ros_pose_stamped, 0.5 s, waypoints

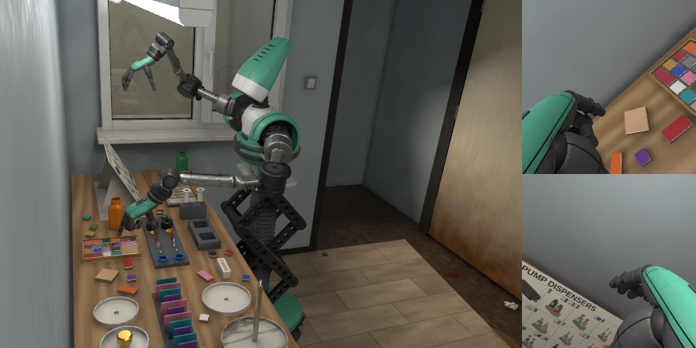R 501 -202 522, 0 0 -100, 100 -1 0, 96, tips 15 -12 123, 21 106 124, 4 106 125, -13 107 122, -28 104 102. L 572 415 174, -1 -1 -100, -99 11 1, 72, tips 15 12 123, 15 -105 124, 6 -44 75, -10 -40 66, -21 -39 59. Base. Camera 701 1792 933, -34 -87 -36, -94 33 9
right_pose: {position: {x: 0.5008, y: -0.2018, z: 0.5221}, orientation: {x: -0.710, y: -0.704, z: 0.001, w: 0.001}}
right_gripper: {position: 0.0960}
right_thumb: {thumb_x: 0.0149, thumb_y: -0.0121, thumb_z: 0.1231}
right_index: {index_x: 0.0211, index_y: 0.1057, index_z: 0.1242}
right_middle: {middle_x: 0.0040, middle_y: 0.1063, middle_z: 0.1253}
right_ring: {ring_x: -0.0125, ring_y: 0.1067, ring_z: 0.1216}
right_little: {little_x: -0.0281, little_y: 0.1044, little_z: 0.1022}
left_pose: {position: {x: 0.5723, y: 0.4154, z: 0.1741}, orientation: {x: 0.667, y: -0.745, z: -0.001, w: 0.007}}
left_gripper: {position: 0.0719}
left_thumb: {thumb_x: 0.0151, thumb_y: 0.0123, thumb_z: 0.1230}
left_index: {index_x: 0.0151, index_y: -0.1054, index_z: 0.1237}
left_middle: {middle_x: 0.0059, middle_y: -0.0438, middle_z: 0.0747}
left_ring: {ring_x: -0.0099, ring_y: -0.0402, ring_z: 0.0661}
left_little: {little_x: -0.0213, little_y: -0.0390, little_z: 0.0594}
base: {forward: 0.0000, left: 0.0000, turn_left: 0.000}

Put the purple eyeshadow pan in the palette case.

right_pose: {position: {x: 0.5004, y: -0.2018, z: 0.5221}, orientation: {x: -0.707, y: -0.707, z: 0.000, w: 0.000}}
right_thumb: {thumb_x: 0.0149, thumb_y: -0.0120, thumb_z: 0.1231}
left_pose: {position: {x: 0.5742, y: 0.4242, z: 0.1719}, orientation: {x: 0.670, y: -0.743, z: -0.002, w: 0.004}}
left_gripper: {position: 0.0699}
left_thumb: {thumb_x: 0.0151, thumb_y: 0.0096, thumb_z: 0.1240}
left_index: {index_x: 0.0150, index_y: -0.1001, index_z: 0.1249}
left_middle: {middle_x: 0.0064, middle_y: -0.0435, middle_z: 0.0747}
left_ring: {ring_x: -0.0098, ring_y: -0.0397, ring_z: 0.0664}
left_little: {little_x: -0.0211, little_y: -0.0390, little_z: 0.0592}
